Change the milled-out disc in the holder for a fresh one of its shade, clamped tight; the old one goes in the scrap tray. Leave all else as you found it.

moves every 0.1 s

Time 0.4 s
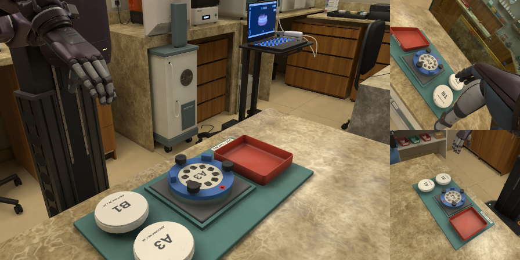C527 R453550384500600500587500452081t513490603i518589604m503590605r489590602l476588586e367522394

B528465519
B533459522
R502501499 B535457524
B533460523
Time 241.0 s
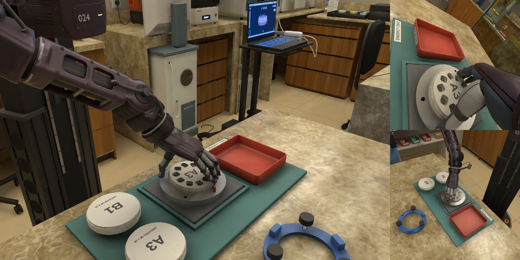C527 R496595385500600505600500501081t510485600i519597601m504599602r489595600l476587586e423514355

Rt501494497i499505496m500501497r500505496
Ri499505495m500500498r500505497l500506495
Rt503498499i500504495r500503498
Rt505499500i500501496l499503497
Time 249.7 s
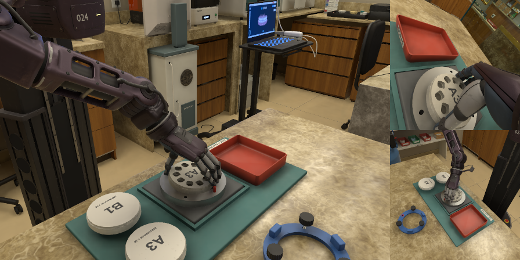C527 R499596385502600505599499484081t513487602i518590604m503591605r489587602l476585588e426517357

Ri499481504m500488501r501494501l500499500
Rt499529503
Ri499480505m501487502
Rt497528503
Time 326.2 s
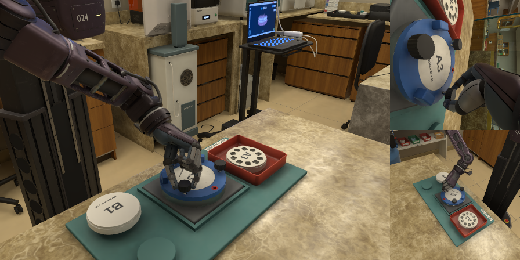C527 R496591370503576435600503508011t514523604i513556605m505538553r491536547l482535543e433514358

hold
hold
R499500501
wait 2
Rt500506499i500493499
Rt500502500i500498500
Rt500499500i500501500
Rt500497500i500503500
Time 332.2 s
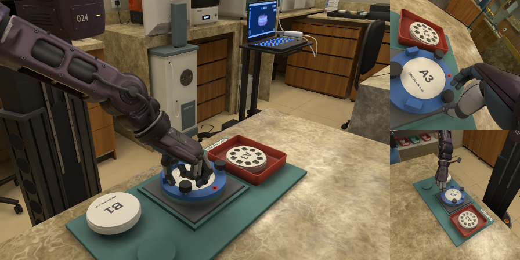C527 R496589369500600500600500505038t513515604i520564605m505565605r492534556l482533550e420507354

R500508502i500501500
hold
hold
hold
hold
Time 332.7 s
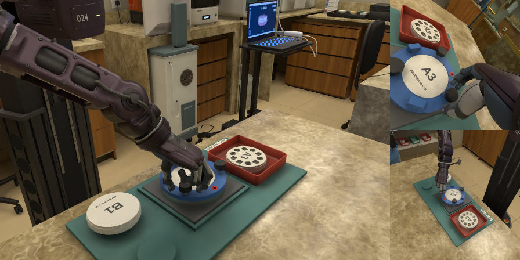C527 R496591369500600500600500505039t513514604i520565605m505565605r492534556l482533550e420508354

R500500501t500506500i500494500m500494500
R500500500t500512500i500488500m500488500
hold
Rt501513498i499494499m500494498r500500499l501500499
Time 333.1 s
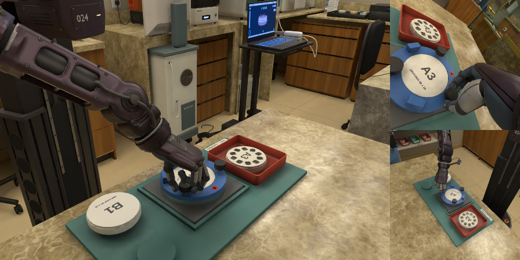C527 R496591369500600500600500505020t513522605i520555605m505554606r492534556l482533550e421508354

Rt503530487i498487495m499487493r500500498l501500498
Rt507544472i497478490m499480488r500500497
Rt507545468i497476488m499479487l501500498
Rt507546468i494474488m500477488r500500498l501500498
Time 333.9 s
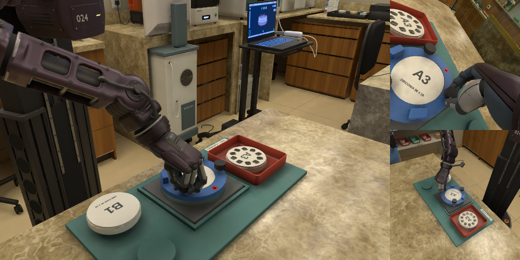C527 R496592369499600501595501467016t512525604i519555605m508553604r492533551l482533546e419513354

R501499502499554499500t502520493i501489497m497492498r500500498l500500498
R502499502499554499500t502514496i499493498m498495499r500501498
R502499501500553499500t504510497i499495498m500498499l500501499e535511513
R502500503500549500500t505509498i499496499m500499499r500501499l500501499e548488514
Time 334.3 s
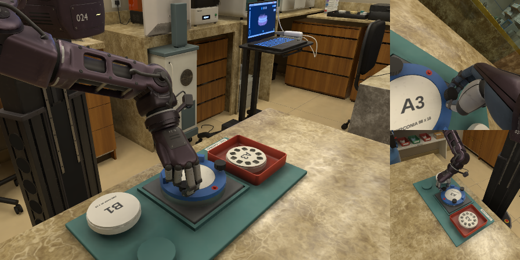C527 R495592369500600501546501411017t509524604i520554605m505552605r492534549l482533544e429520358

R502500503500545501500t506511497r500501499e556468517
R502499501499545501500t507517495i498491498m500494498l500501500e558460523
R502499500499549500500t508527489i497485495m500488496r500501500e552468528
R502499499499552500500t509534483i497481493m500485493r499501500l500501500e545478531
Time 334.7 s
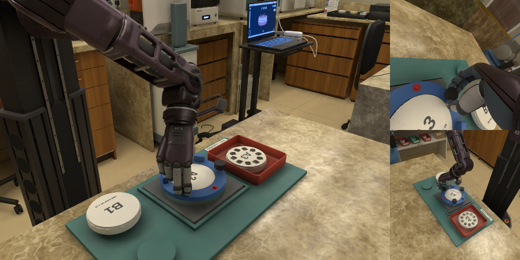C527 R495592369500600501481501402016t510525604i520554605m505552604r492535548l482534544e451507367

R502499499499554501500i497482493m500486494r499501499e537486531
R502499500499545500500t510533484m499487494e527493525
R503498500499525500500t510530487i498486495m499489496l500500499
Rt510525490i499488496m499491496
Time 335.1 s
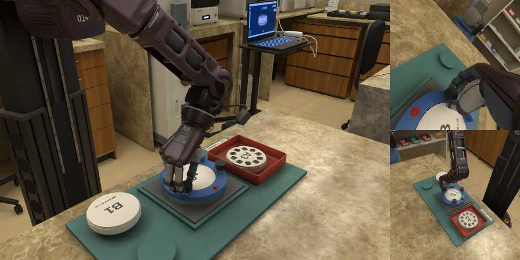C527 R496592370500600500436500423015t510525604i520554605m505552605r491536547l481535543e462503376

R501499499t509521493i499490497m500493498
Rt509516495i498492497m500496498
Rt507511497i498495498m500498499
Rt502505499i500498499m500499499
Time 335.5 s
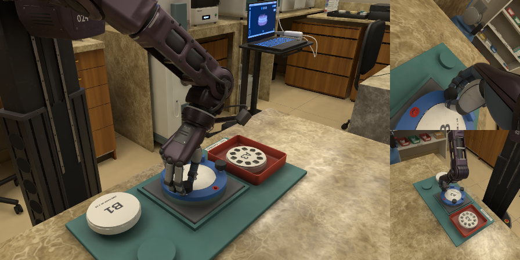C527 R496592370500600500436500423017t511524604i520555605m505552605r491536547l481535543e462504377

Rt499500500i501500500m500501500
Rt499498500i501502500m500503500
Rt500496499i500505500m500505500
Rt502493499i500508500m500509500r500498502l500500502
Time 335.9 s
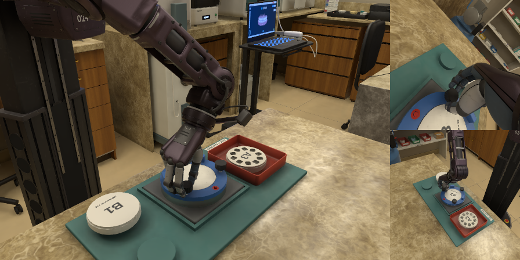C527 R496591369500600500436500423025t509520604i521558605m505556605r491536547l481535543e462504376

Rt503494500i499505500m500507500r500498505l500499503
Rt503497500r501498505l501498505
R499499502500498500500r500500503l501499503
R499499501500481500500t501501500r500500502
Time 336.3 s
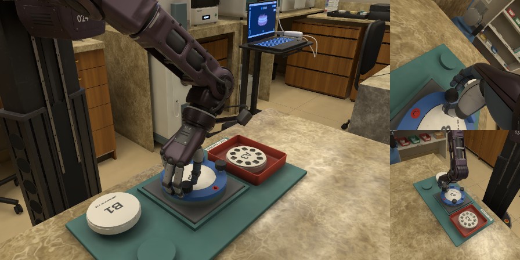C527 R496591369500600500439500421034t513516604i520562605m505562605r492534552l482533547e462503376

R499499501500461500500r500500502l500500501
R499499501500449500500
R499500502500447500500r500500502l500500501e474495477
R499500502500447500500l500500501e463506469
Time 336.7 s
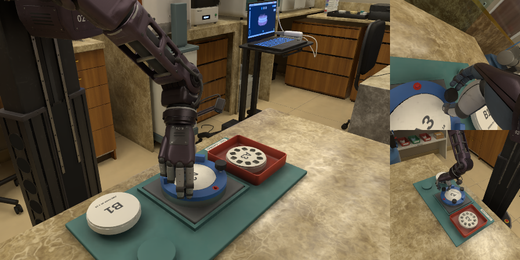C527 R496592369499600500506500400033t513516604i520562605m505562605r492533554l482533548e456499370

R500500501501447499500l500500501
R500499501501447499500r500500501l500500501
R500499502500447500500
R500499501499447500500l501500501
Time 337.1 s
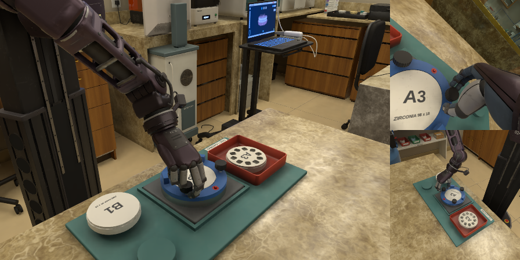C527 R496592370499600500574501433033t513516604i520562605m505562605r492534555l482533549e441499361

R499499500500447499500
R499499499500448500500
R499500500500450500500e473508490
R501499499500465499500
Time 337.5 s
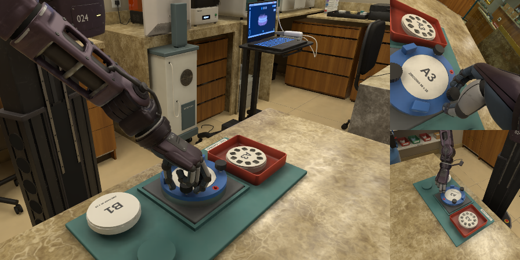C527 R496592370499600500600501499033t513516604i520562605m505562605r492534556l482533550e430498356

hold
hold
R500499501500500500500
hold
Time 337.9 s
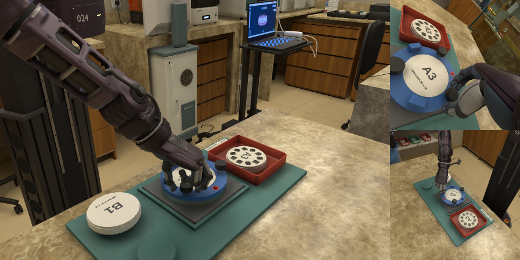C527 R496591369500600500600500506033t513516604i520562605m505562605r492534556l482533550e429499355

hold
hold
R501500501t500502500i500497500m500497500
R502500501500504500500t500510500i500496500m500491500
R502500502500521500500i500496500m500496500
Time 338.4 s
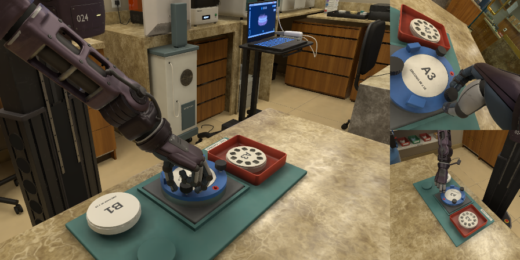C527 R496591369500600500600500504028t513519604i520559605m505559605r492534556l482533550e429499356

R500500502500540500500t500503500i500496500m500496500e479538496
R499499501500550500500t501498500i500496500m500497500
R499499499500553500500i500496500
R501499501499553500500t501510498i499496499m500497499e525513509
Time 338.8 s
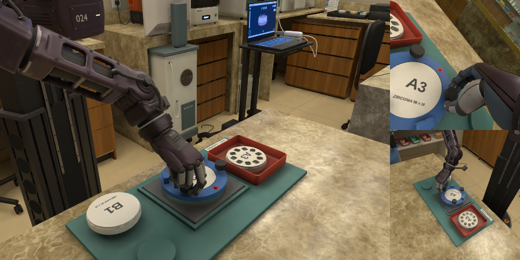C527 R496591369499600501582501443022t513520604i520555605m505554605r492534556l482533550e426512355

R501500502499552500500t503532487i498487495m499488494r500500498l500500498e535507513
R500500502500552500500t507546472i497478490m499480488e540501516
R500500501500553500500t510547467i497476488m499478486r500500497e548488521
R501499500499553500500t511546469i497474488m500478487l501500498e554475527
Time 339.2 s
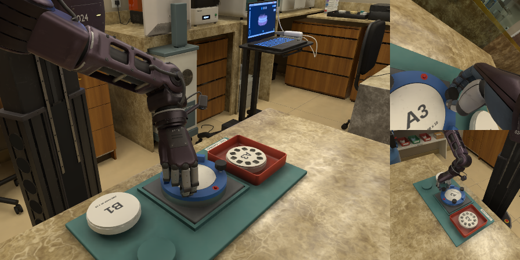C527 R496592369500600502521502402015t510525603i518554604m504552603r492533554l482533548e442512362

R501499500499552501500t510544471i498474488m500479489r500500498e551475531
R501498499499553501500t510541474i498477489m500481490r500500498l501500498e542482531
R501499499499552500500t509537480i497482492m500485492r500500498l500500498e535490530
R501499499499552500500t508530486i498486495m501489495r500500498e527496527
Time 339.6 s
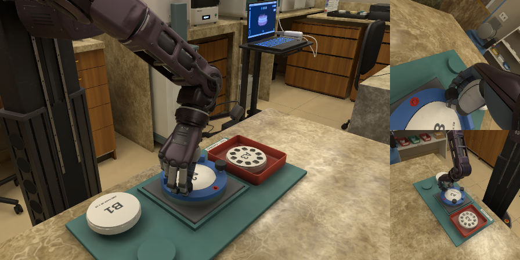C527 R496592369500600501448500414015t510525604i518554605m503551604r492533551l483533546e460504374

R500499499500549500500t507523492i500489497m502493498r500500498l500500498e524500525
R501499499500532500500t506519493i500491497m503496498r500500498
R502499499499513499500t505517495i499492498m501496498r500501498l500501499
Rt505513496i499494498m501497498l500501499
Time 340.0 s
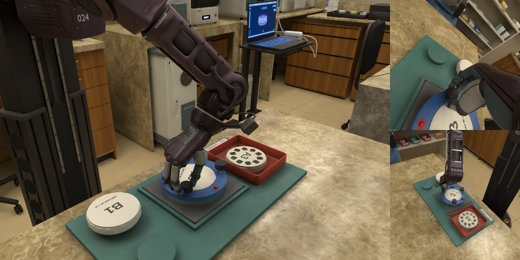C527 R496592370500600501415500447017t511524604i520555605m504552604r492533549l482533544e466504381

Rt505515496i498491497m500494498
Rt506522492i498488496m500491496r500501499l500501499
R501499498t503512497i499494498m500495498
Rt500500499i501500500m500501500r500499500l500500501
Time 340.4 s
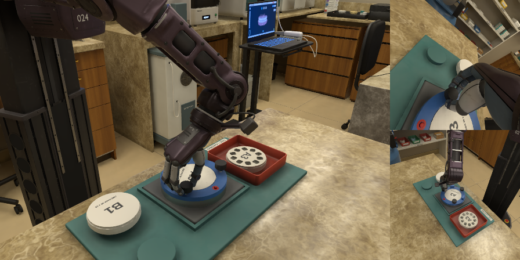C527 R496592370500600500415500447017t511524604i520554605m505552604r492535547l482535543e466504381

Rt500498500i500503500m500503500r500499501l500499501
Rt500496500i500505500m500505500
Rt501494500i500507500m500507500r500500501l500500501
Rt502494500i500504500m501508500r500500503l500500501
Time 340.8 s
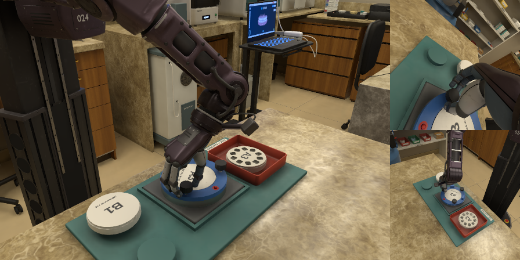C527 R496592369500600500415500447029t511518604i520560605m505559604r492534549l482534544e466504381

Rt502497500m501505501r500499503l501499504
Rm501502501r499501504l500500503
R499499501500489500500r500501503l500500502
R499499501500469500500r500501503l500500501e499485497
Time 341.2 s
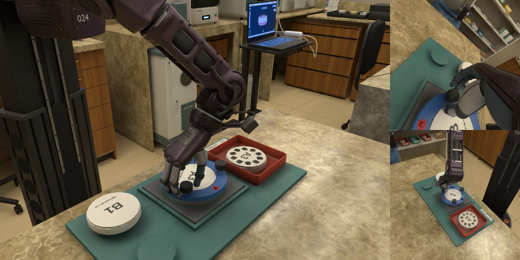C527 R497592369500600500422500437033t512516604i520561605m506562605r492534553l482534547e466503380

R499499501500454500500l500500501
R500499502500449500500r500500502l500500501
R499500502500448500500l500500501e481492480
R499500501500448500500l501499502e469505469
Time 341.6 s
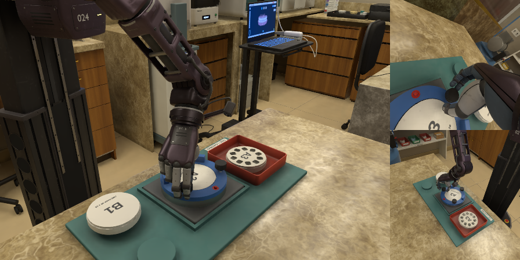C527 R496592369499600501485500401033t512516604i520561605m506562605r492534555l482533549e462497376

R500499501500449500500e458512463
R500499501500449499500
R500499501500449499500
R500499502500448499500
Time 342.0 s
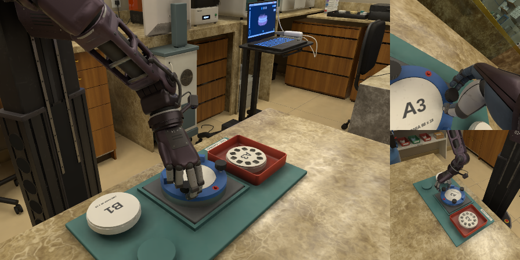C527 R496592369499600501556501417033t512516604i520561605m506562605r492534556l482533550e446499364

R500499501500449500500
R500499499500449500500
R500499498500449500500
R499500500500448500500e463516485
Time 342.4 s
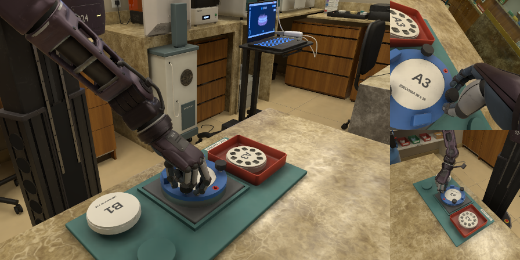C527 R496592369498600500597502478033t512516604i520561605m506562605r492534556l482533550e435497358

R500500500500459499500
R501498498500479498500
R501498499500494499500
hold
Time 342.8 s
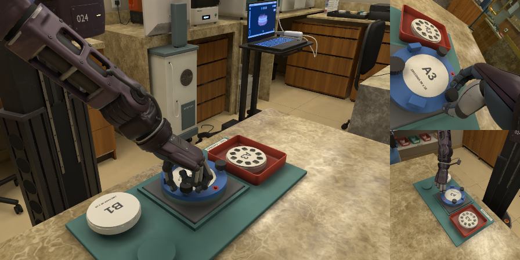C527 R496591369500600500600500506033t512516604i520561605m506562605r492534556l482533550e429499356

R500500500
hold
hold
hold
Rt500505500i500496500m500495500
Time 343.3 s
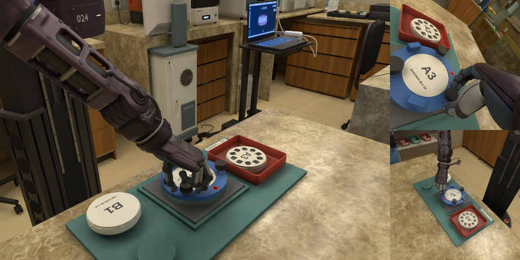C527 R496592369500600500600500505033t512516604i520561605m506562605r492534556l482533550e429499356

Rt500510500
R500499501m500495500
Rt500503500i500496500m500495500
Rt500497500m500495500
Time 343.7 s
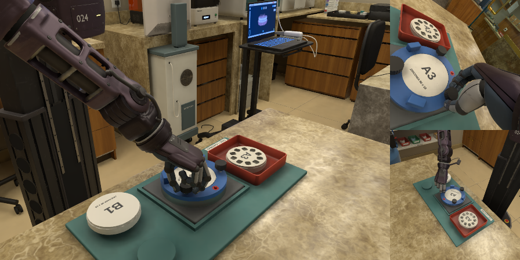C527 R496592369500600500600500505022t512522604i520557605m506556605r492534556l482533550e429499356

Ri500496500
Rt501511497i499497499m499496498
Rt504533487i498487495m499486493r500500498l500500498
Rt507547472i496478490m498478487
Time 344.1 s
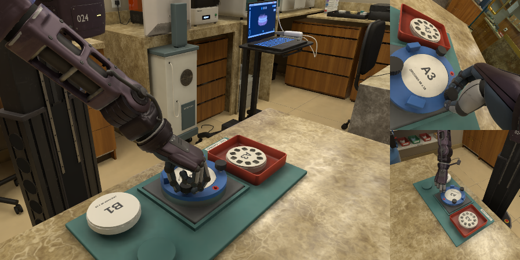C527 R496592369500600500600500505018t512523604i520554605m505552604r492534555l482533550e429499356

Rt508547468i496475488m499477486r500500497
R501499503500503500500t508545469i493475488m498477486l501500498
R502499505500520500500t512538476i490480491m498482490r500500498
R501498503500540500500t514531484i493482493m500486493r500500498l501500498e481532496
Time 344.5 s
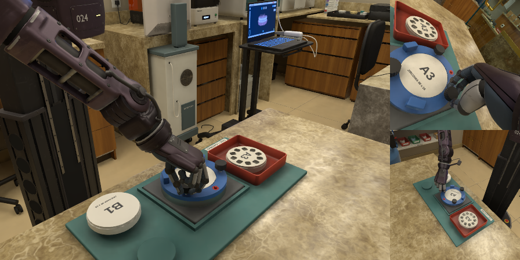C527 R496592369499600500600501494010t504529602i522553604m505550603r492534552l483533547e427502355

R500498502500550500500t516525489i495486495m500490496r500500498l500500498
R499498502500553500500t516517494i499491497m498494498r500500498l500500498e511520505
R501498504500552499500t515510498i497494498m497497499r500500498l500500498
R503499503499552499500t512508498i498495498m499500500r500500498e534509513
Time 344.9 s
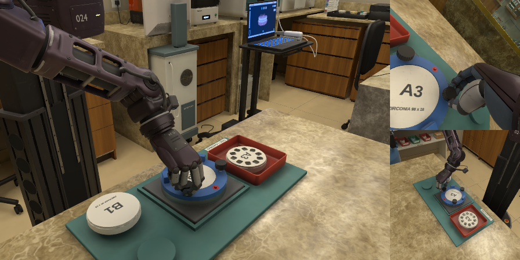C527 R496592368499600501570501429012t508526603i520554605m505548603r492534550l483533545e429512357

R503499503500552500500t509506499i499496499m500502501r500500498l500501499e542500517
R504499503500552500500t508505499i499498499m500503501r499501499e547489521
R505499502499553500500t508506499i499495499e551482527
R505499501499553500500t510511498i499493498m500499500l500501500e550479531
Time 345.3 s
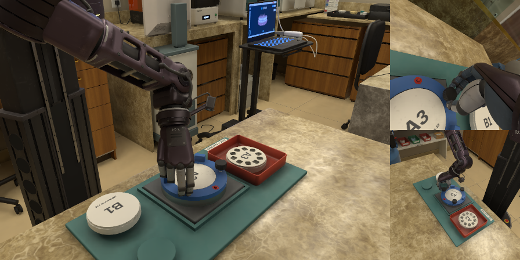C527 R495592369499600501503501400016t508524604i519554605m505551604r492534548l482534544e447509365

R504499500499553500500t510517495i499491497m500495498r500501499e544484532
R504499499499553500500t511522492i499489496m500493497e535491530
R504499499499553500500t511520493r500501499l500501499e529494529
R504498499499549500500t511519494i499490497m499495498r500501499e523499525
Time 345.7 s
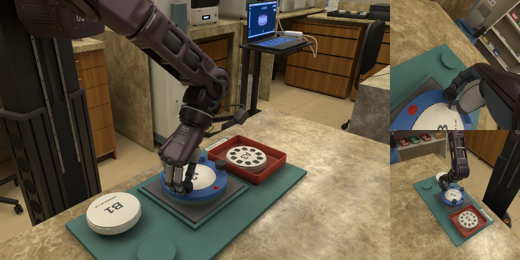C527 R495592370499600501433500426014t508525604i519553605m505549604r492535548l482535543e463504377

R505498498499532499500t512518494m499496498e514501516
Rt512517495i499490497m500497499
Rt512515496i499492498m500497499
Rt511513496i499493498m500498499
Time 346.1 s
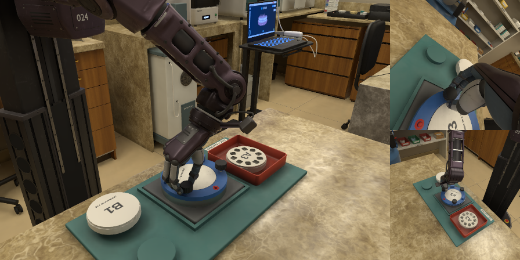C527 R496592370500600501415500447014t509525604i519555605m505550605r492536547l482535543e466504381

Rt510511497m500498499
Rt505506499i500496499m500499500
Rt499500500i500499500m500499500
Rt500498500i500502500m500502500
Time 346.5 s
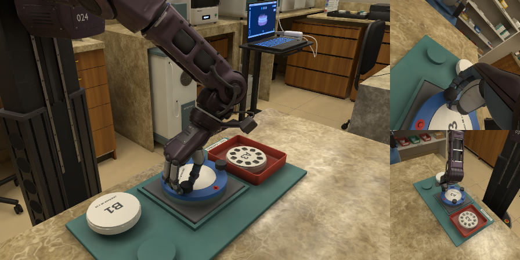C527 R496591370500600500415500447017t507524604i519556606m504551605r492536547l482535543e466504381

Rt501496500i500504500m500504500
Rt504493500i500508500m501509500r500500501l500500501
Rt505493500i501505500m501509499r500499504l501497503
Rt504496500i501502500m501508499r500499503l500499503
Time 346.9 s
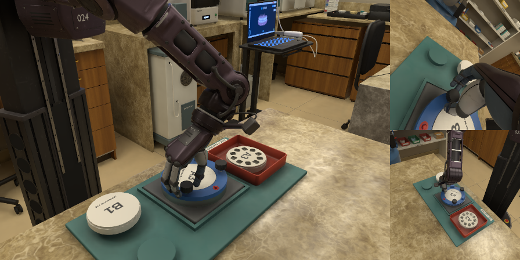C527 R497592369500600500415500447033t511517604i519562606m505561605r492535549l482534545e466504381

Rm500503500r500498505l501498503
R499499501500489500500m500500501r500500503l500500504
R499499501500469500500r500501503
R499499501500454500500t500501500r500500502
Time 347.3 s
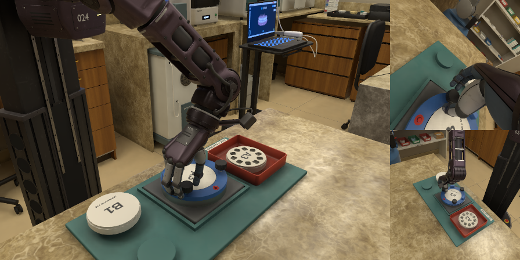C527 R497591369500600500434500425033t512516604i520562606m505562605r492535553l482533549e465501380

R499499501500449500500m500499500l500500501
R499500502500448501500l500500501e483491482
R499500502500449500500r500499501e471504471
R499500501500449499500e458513463
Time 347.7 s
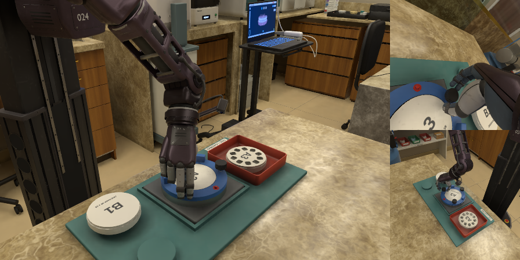C527 R496592369499600501503501400032t512517604i520562606m505562605r492534555l482533550e458497372

R500499501500448499500
R500499501500448499500
R501498502500448500500
R500499501500449500500
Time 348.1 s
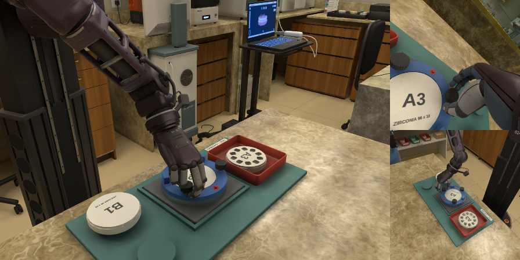C527 R497591370499600500571501429032t512517604i520562606m505562605r492534555l482533550e443498362

R499499499500449499500
R499500499500448499500
R499500500500448500500e465514486
R500499499500459500500
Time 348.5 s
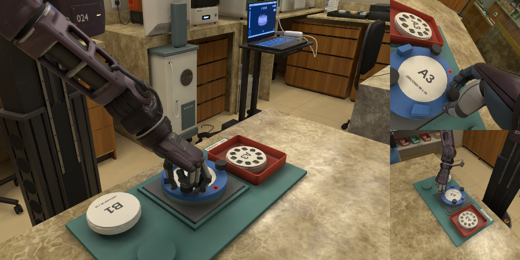C527 R496592370498600500600502494032t512517604i520562606m505562605r492534555l482533550e431498356

R501498498500479498500
hold
R501500501500500500500
R500499500
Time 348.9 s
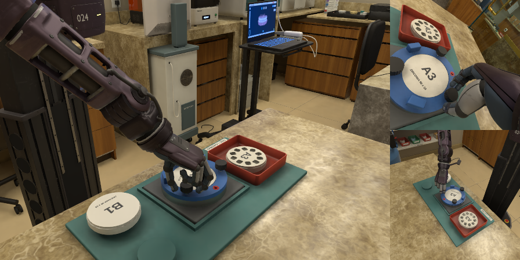C527 R497591369500600500600500506032t512517604i520562606m505562605r492534555l482533550e429499356

hold
hold
hold
Rt500504501i500494500m500495500
R501500502500504500500
